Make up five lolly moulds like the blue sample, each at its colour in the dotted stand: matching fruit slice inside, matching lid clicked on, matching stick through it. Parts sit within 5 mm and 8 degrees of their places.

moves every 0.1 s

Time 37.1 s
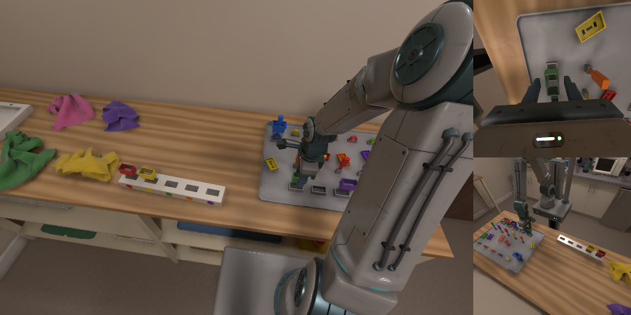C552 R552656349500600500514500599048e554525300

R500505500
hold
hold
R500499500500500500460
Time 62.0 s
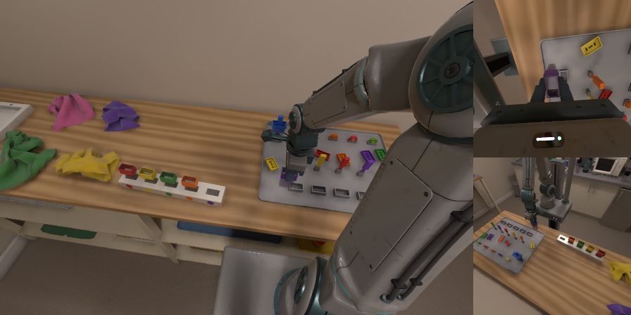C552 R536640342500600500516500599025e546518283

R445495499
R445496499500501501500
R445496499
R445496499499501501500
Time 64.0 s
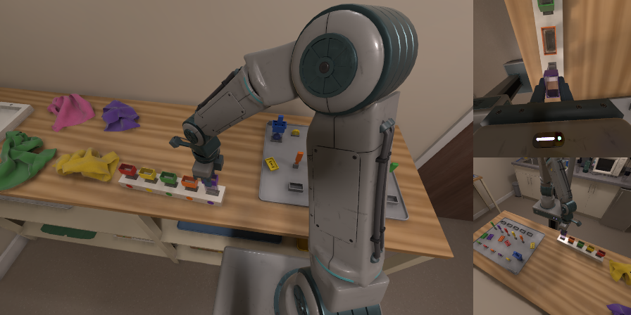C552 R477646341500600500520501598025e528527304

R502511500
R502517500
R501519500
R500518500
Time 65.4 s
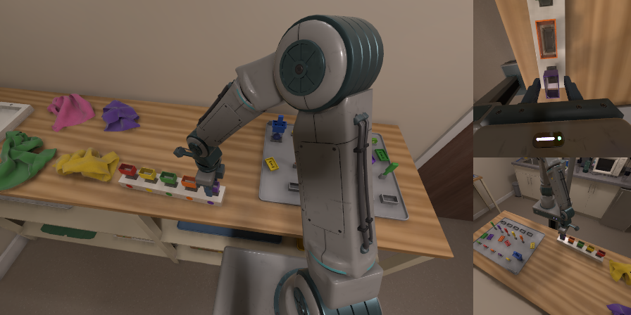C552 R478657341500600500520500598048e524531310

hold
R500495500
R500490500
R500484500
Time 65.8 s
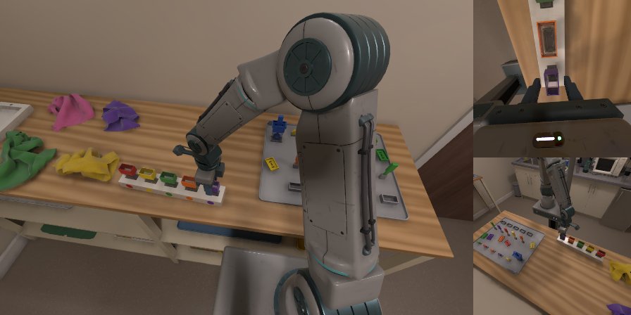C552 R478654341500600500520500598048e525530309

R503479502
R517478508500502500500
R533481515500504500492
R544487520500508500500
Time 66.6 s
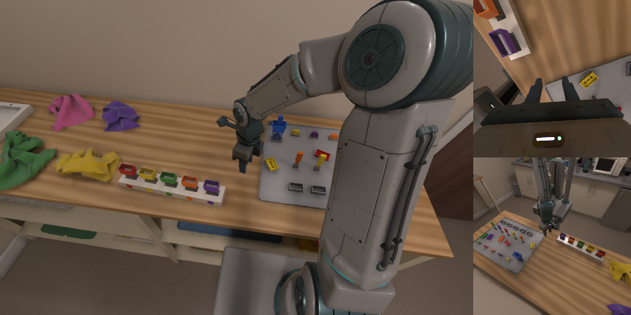C552 R509644355499600499545501589040e540525301

R550500523500517499500
R550500523500517499500
R549500522500517500500
R549500522501516500500
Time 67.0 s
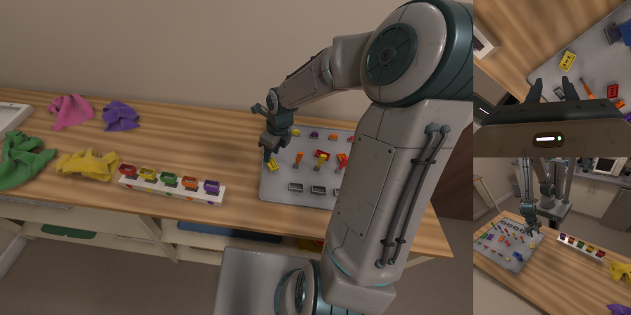C552 R530644365499600499567501575040e547526303

R550500523500516499500
R550501523500517499500
R549501523500517500500
R549500522500516500500
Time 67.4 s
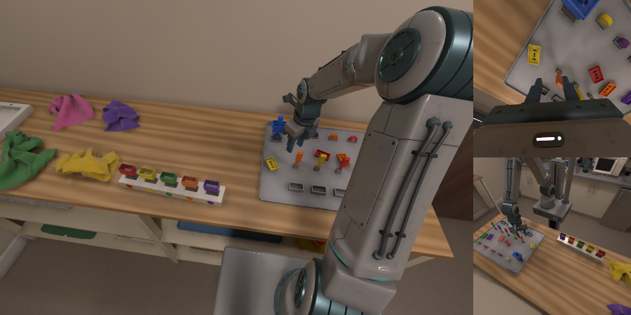C552 R552644375499600499583501556040e555529307

R550500522501516499500
R550501522501517499500
R549500522500517500500
R549500523500517500500
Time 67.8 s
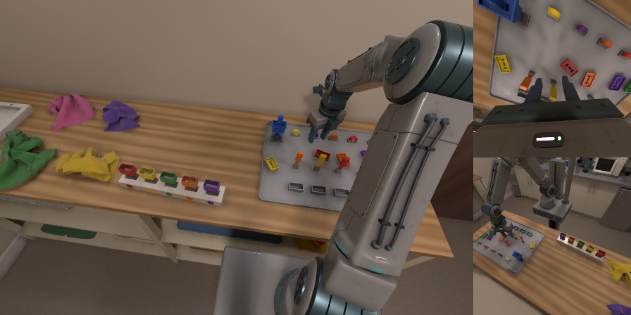C552 R573644384499600500594501533040e562535313

R549501523500517499500
R549501523500516499500
R549500523500516499500
R550501522501517500500
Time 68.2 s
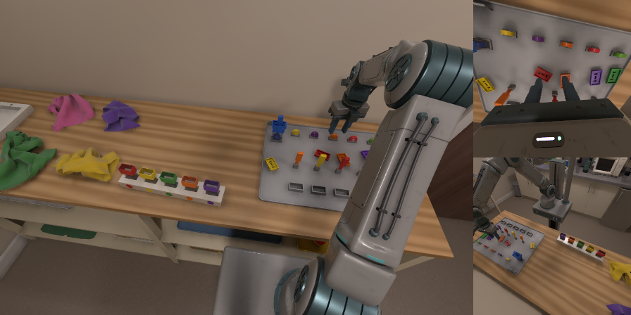C552 R595644394500600500600500509040e570544320

R549503522501516500500
R549507522500515499500
R547511522500513499500
R539518518500509500500
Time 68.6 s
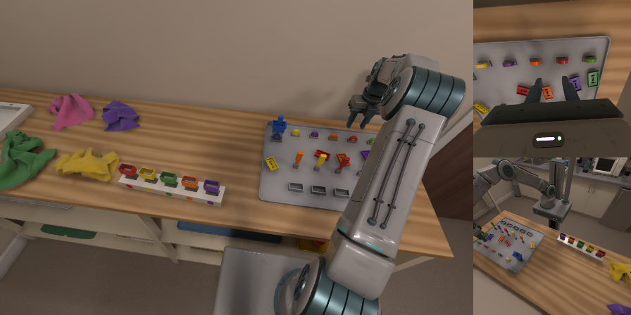C552 R615647404500600500599500487040e579558328

R529524512501505500500
R515525507
R504522503
R500515500
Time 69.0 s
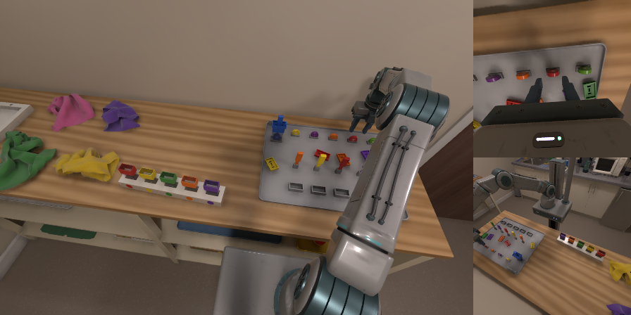C552 R621657406499600500599501485040e584569333

R500508499
R500503500
hold
hold
hold
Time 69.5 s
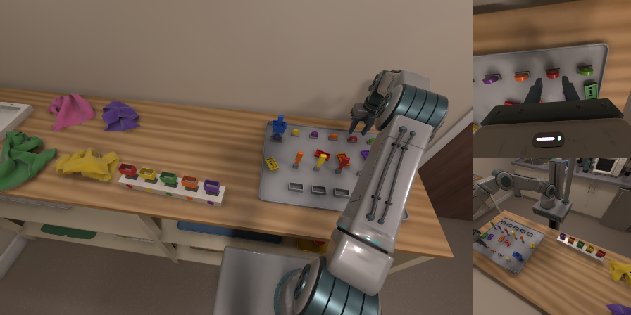C552 R621659406500600500599500485040e584570333

R501506500
R501513501
R501519501
R501520501500499499500
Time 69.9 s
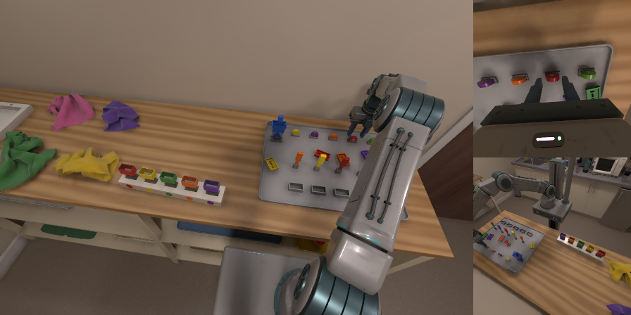C552 R621664406500600500599500485040e584573334

R501517500
R500511500
R500505500
hold
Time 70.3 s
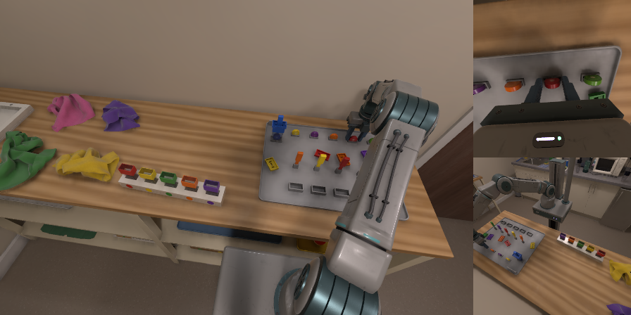C552 R622669407500600500599500486040e585576335

hold
R500499500500500500497
R500499500500500500496
hold
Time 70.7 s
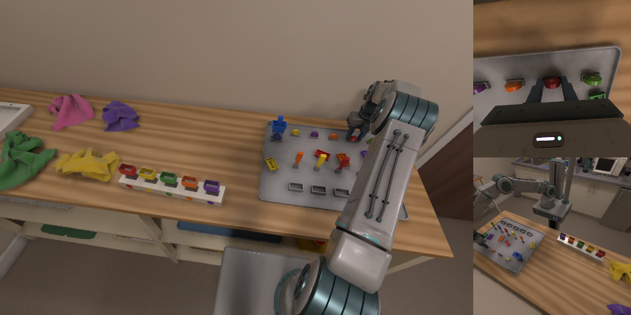C552 R622669407501600500599500486036e585576335

R500500500500500500497
hold
R500500500500500500497
hold
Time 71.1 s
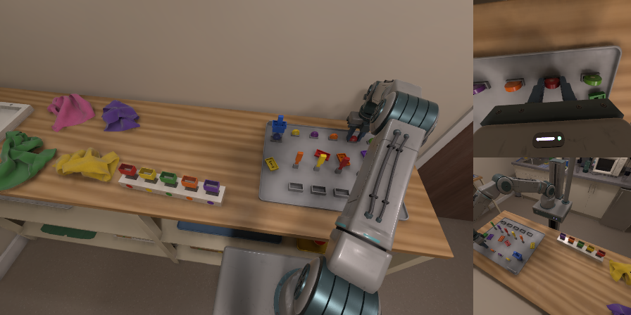C552 R622669407501600500599500485031e585576335

hold
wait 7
R500497500
R500494500
R500489500
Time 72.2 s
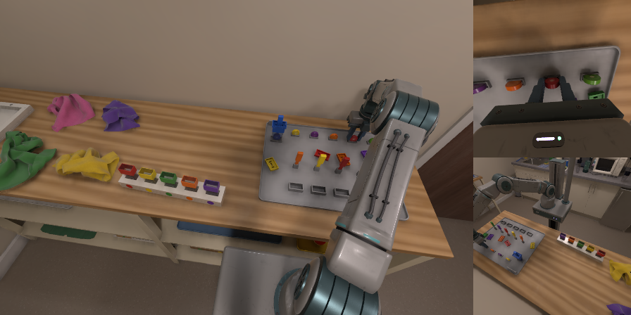C552 R622668407501600500599500485030e584575335

R497485499
R483480496
R467479493
R455482490
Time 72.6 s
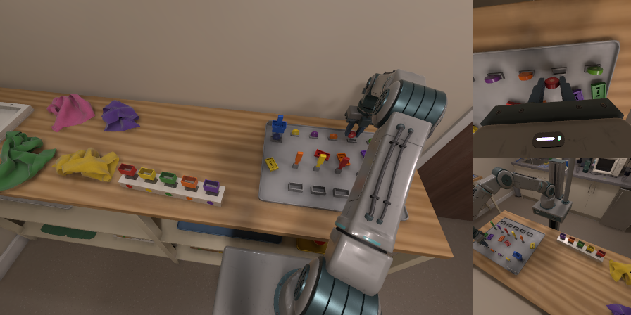C552 R614660405501600501599499486030e580566333

R449487488499501501500
R446490487
R445491487e476472490
R445492488500500500500e476475490
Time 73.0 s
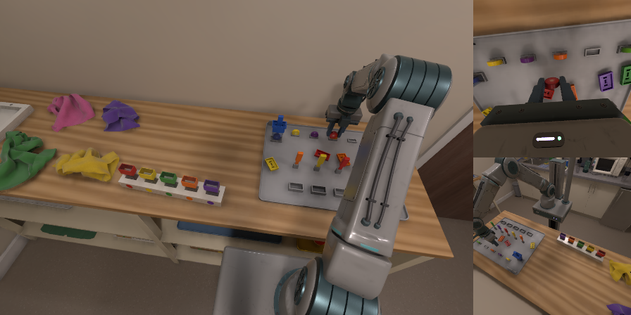C552 R592656400500600500599500485030e569552328

R446493488
R446494488500501500500
R446493488
R446493487
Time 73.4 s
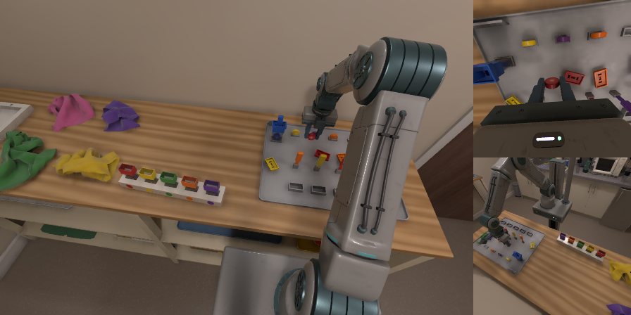C552 R568653395501600500599499484030e557543324

R446493487
R445494488
R445494488499501501500
R446494488
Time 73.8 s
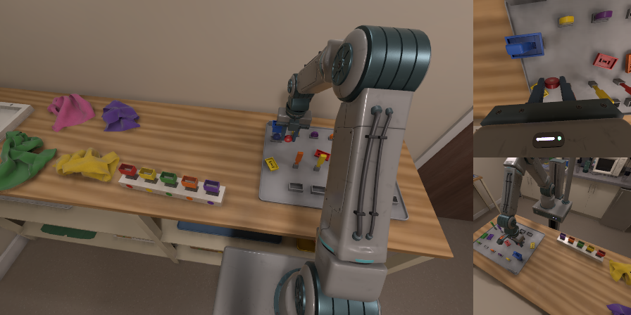C552 R544650389500600500599500483030e546538321

R446493488500501500500
R445493487
R445493487
R446494488
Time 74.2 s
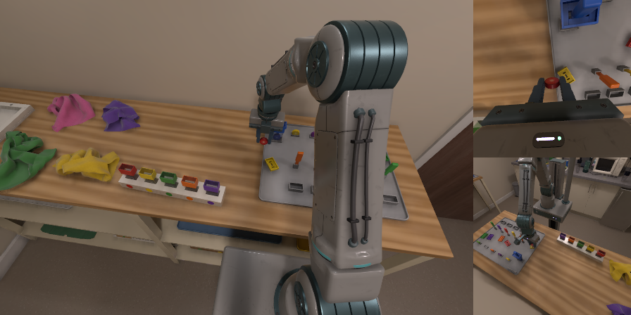C552 R520647384500600500598500482030e534535317

R446494488
R446493488
R449494488500501501500
R468496493
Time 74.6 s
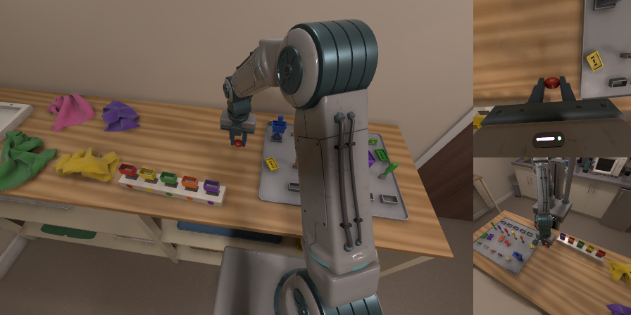C552 R497645379500600500598500482030e524534314

hold
R501500500
hold
R496500499
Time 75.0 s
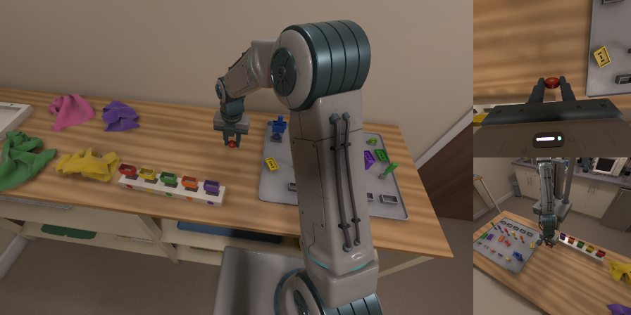C552 R494644378500600500598500482030e523534314

R478497495
R457495490
R445494488
R444494487
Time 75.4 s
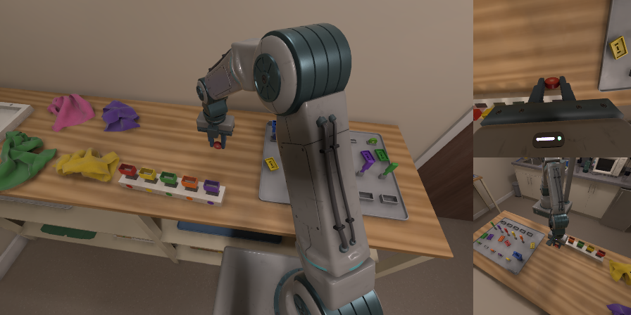C552 R479643375500600500598500482030e516535313

R446494488500501500500
R446494488
R445494487
R445494487
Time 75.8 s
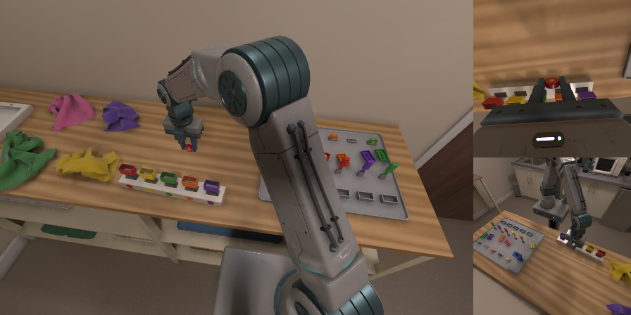C552 R455640369500600500598500481030e505539311

R446494487500500500500
R446494488500501500500
R445494488
R445495487
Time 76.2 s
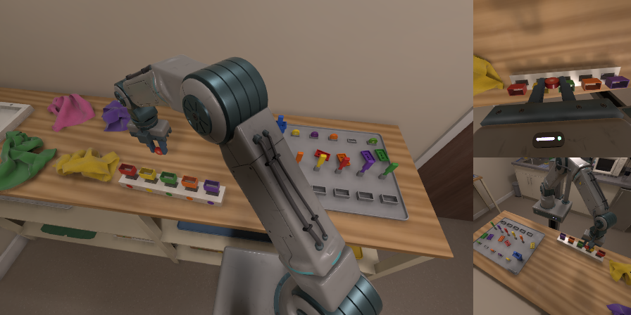C552 R431637364500600500598500480030e492546310

R446497487
R447499488
R453505489
R462511491
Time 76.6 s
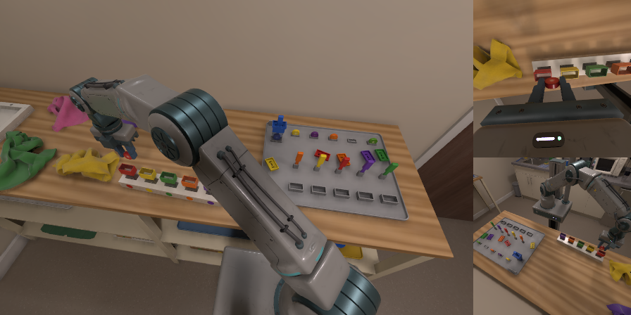C552 R409637359500600500598500479030e478559309

R479516495
R494517499
R501512500
R501507500
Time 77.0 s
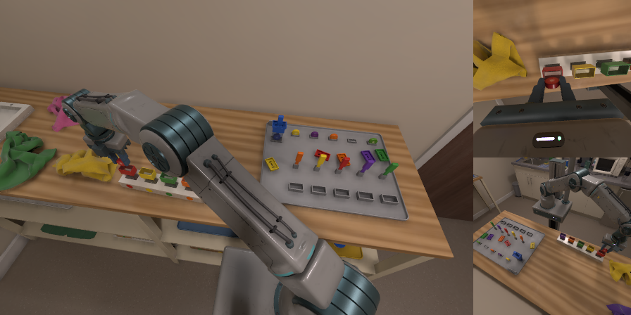C552 R403643357500600500598500479030e474565310

R500504500
hold
hold
hold
hold
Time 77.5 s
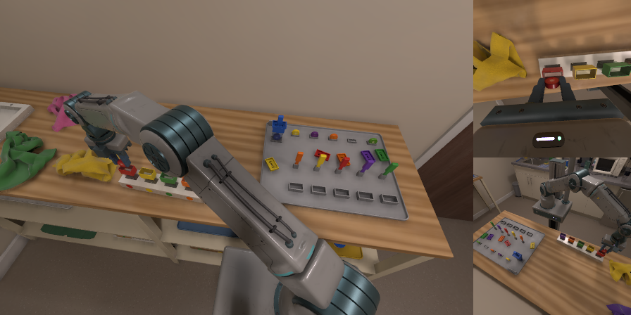C552 R403644357500600500598500479030e474565310

R502505501
R503511501
R502512501
R500510500
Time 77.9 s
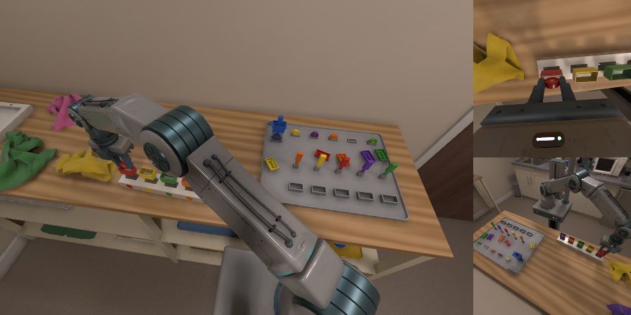C552 R404648358500600500598500479030e474566310

R500506500
hold
hold
R501499500500500500509
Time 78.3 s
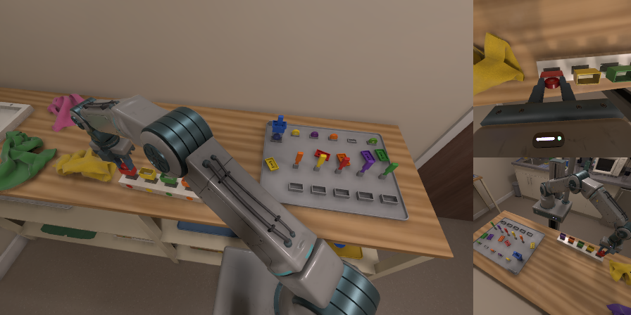C552 R404650358500600500598500479030e473566311

hold
hold
R500500500
hold
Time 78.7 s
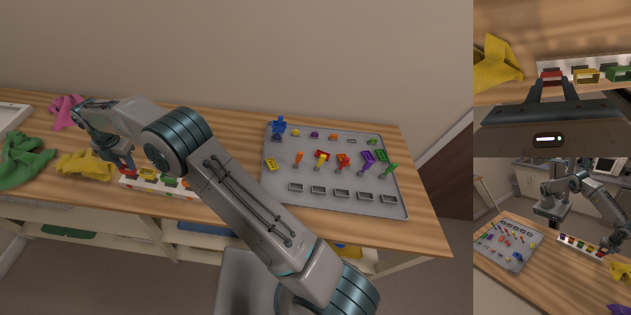C552 R404649358500600500598500479039e474566311

hold
hold
R500492500
R502484501
R516479506
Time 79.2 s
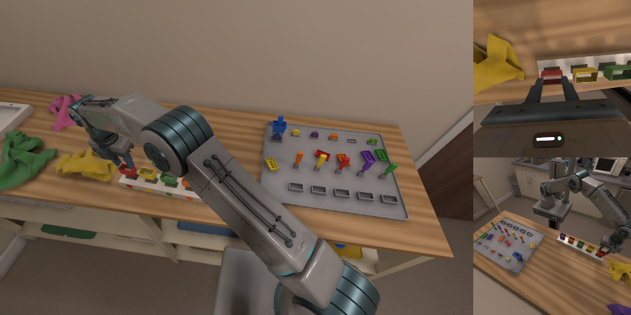C552 R404646358500600500598500479039e474565310

R532480511
R544484516
R548489518e534473507
R550492519500500501500
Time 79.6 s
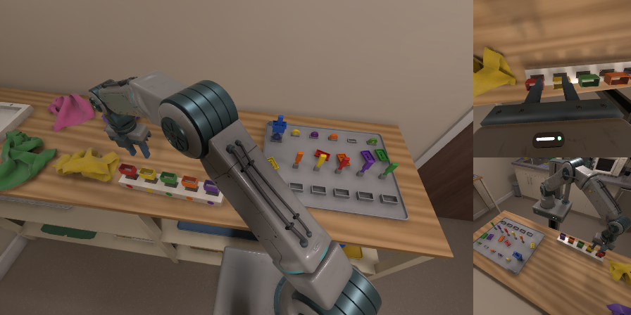C552 R421639364500600500598500480039e486553312

R551493519
R551494518500499501500
R550495518
R551496519
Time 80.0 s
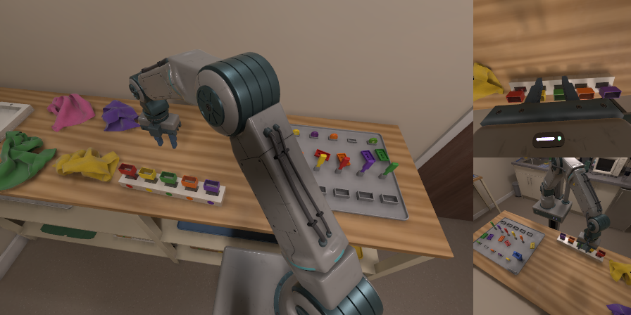C552 R443637372498600501598502481039e500544314

R551496519500500501500
R551495519
R551495518500500501500
R550496518
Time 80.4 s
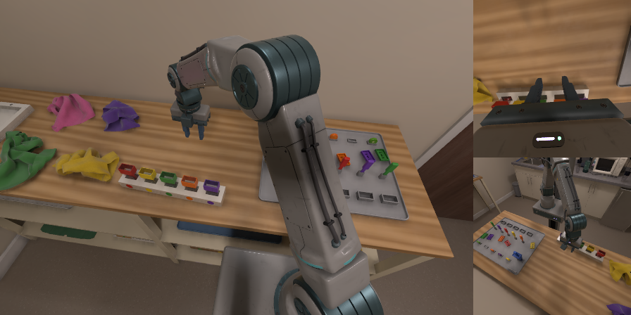C552 R465635380496600501598504481039e512539315

R550496519500499500500
R551495519500499501500
R551495519
R551496518
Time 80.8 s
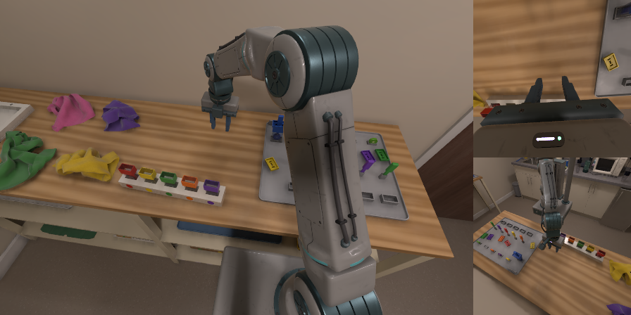C552 R487633388495600501598505482039e523537317

R550496518500499501500
R551496519
R552496519
R551496519501500501500
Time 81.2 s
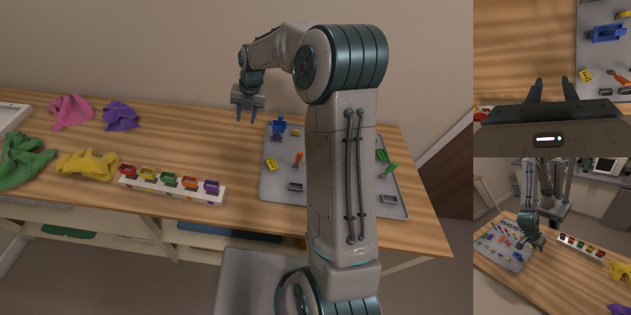C552 R509632396494600501598506483039e533537319

R550496518
R551496518
R550496519500499501500
R550498519
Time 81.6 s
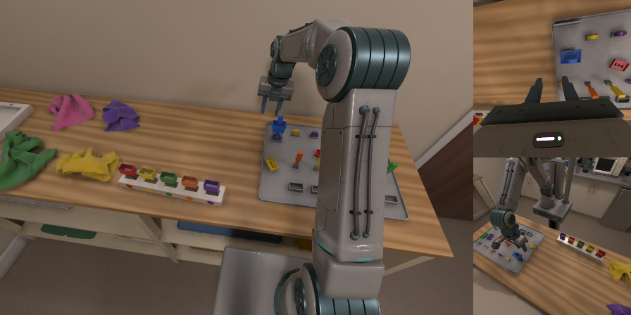C552 R531630404492600501598508484039e543540323

R551502519
R549509518
R546517517500500501500
R540528515501499501500
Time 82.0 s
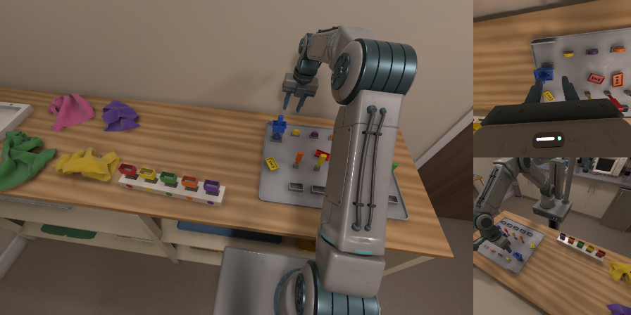C552 R552633412491600501598509484039e553547329

R533537511
R520542507
R510541503500500500500
R503533501
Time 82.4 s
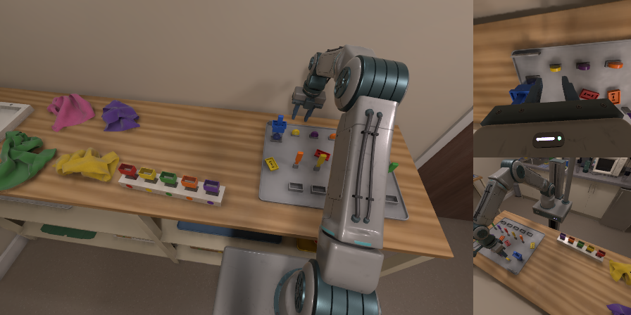C552 R562650416490600501598510485039e558557335

R501524500
R500515500
R499509500
hold
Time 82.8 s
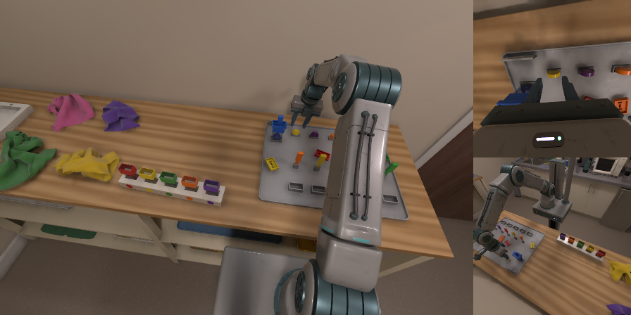C552 R562658416490600501598510485039e559561337

hold
hold
hold
R501506500
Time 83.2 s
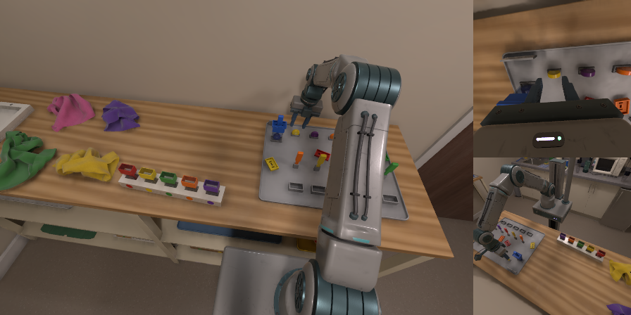C552 R562658416490600501598510485039e559561338

R501513500
R501520500
R500522500
R500517500
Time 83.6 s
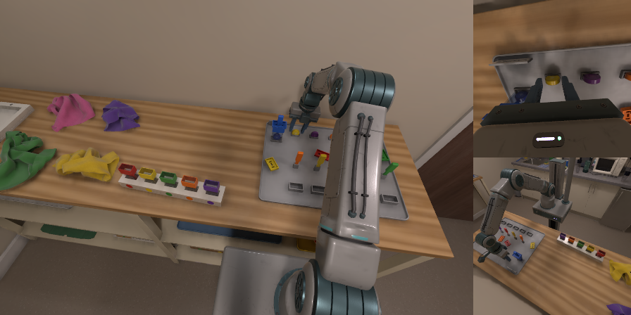C552 R562667416490600501598510485039e559565340

R500510500
R500505499
hold
hold
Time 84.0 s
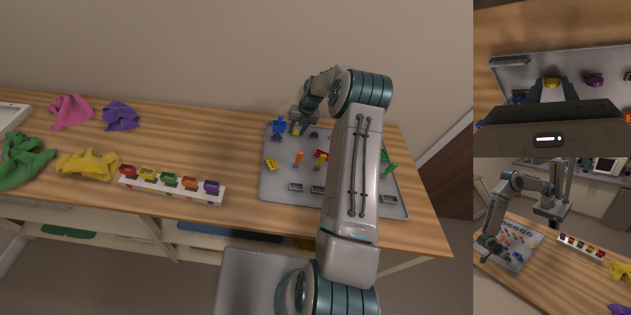C552 R562669416490600501598510485039e559566340

R500499500500500500497
R500499500500500500496
hold
R500500500500500500497
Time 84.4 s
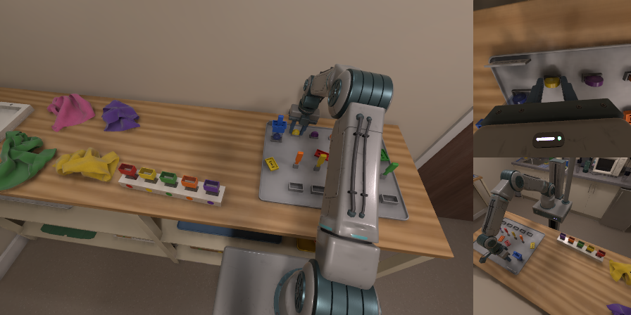C552 R562668416490600501598510485032e559566340

hold
R500500500500500500497
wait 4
R500500500500500500496
R500500500500500500509
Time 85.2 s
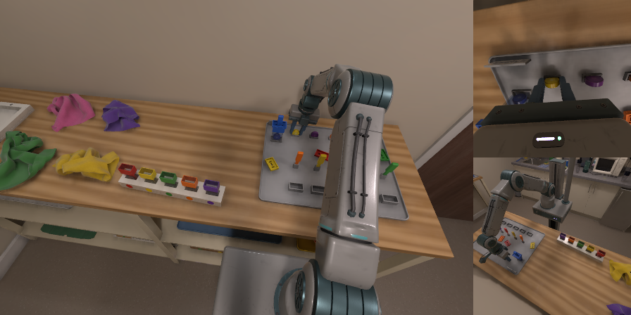C552 R562668416490600501598510485030e559566340

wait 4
R501500500500500500496
R501500500500500500509
R500500500
R500500500500500500497
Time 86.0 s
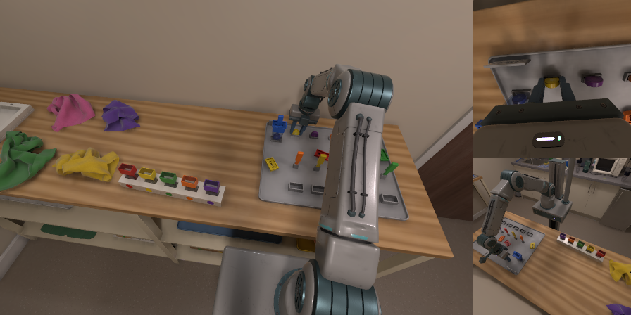C552 R562668416490600501598510485030e559566340

hold
R500500500
R500500500500500500509
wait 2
R500497500500500500509
R500494500500500500509
R500489500500500500509
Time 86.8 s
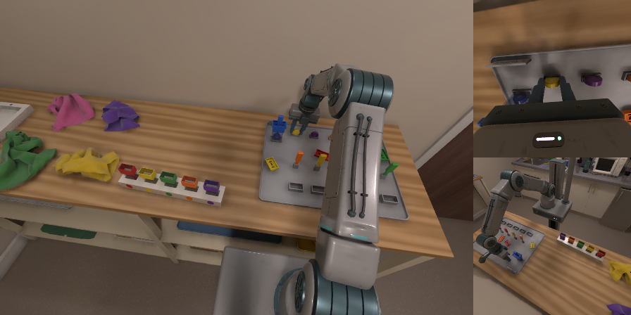C552 R562667416490600501598510485030e559565340

R500483500500500500509
R498470499500500500509
R496457498
R491450496500500500509
